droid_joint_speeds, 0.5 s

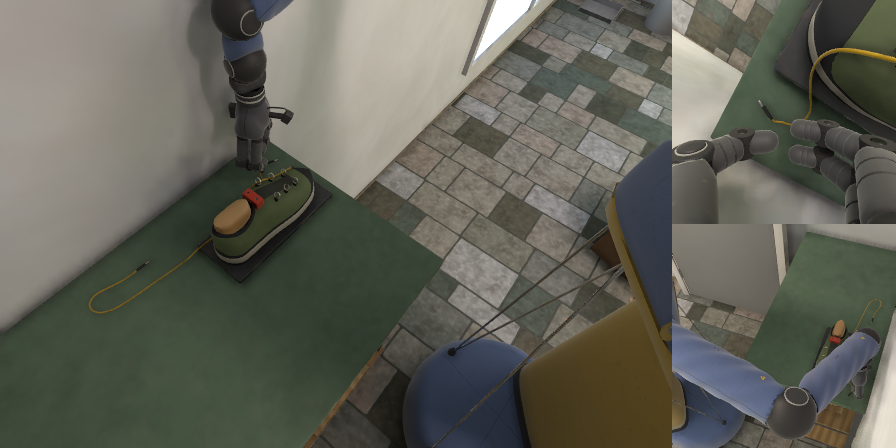R joints 92 52 -120 94 -61 -1 49, 752 -441 37, 0 1 -100, 15 99 1, 11, tips 0 -17 158, 15 16 160, -15 16 160. Torso joints 823. Base. Camera 585 218 792, -2 -54 -84, -100 -4 5

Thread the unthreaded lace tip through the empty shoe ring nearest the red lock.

[0.02, -0.29, 0.03, -0.15, -0.05, 0.09, 0.08, 0.93, 0.000, 0.000, 0.000, 0.000, 0.000, 0.000, 0.000, 0.000, 0.000, -0.010, 0.000, 0.000, -0.002]
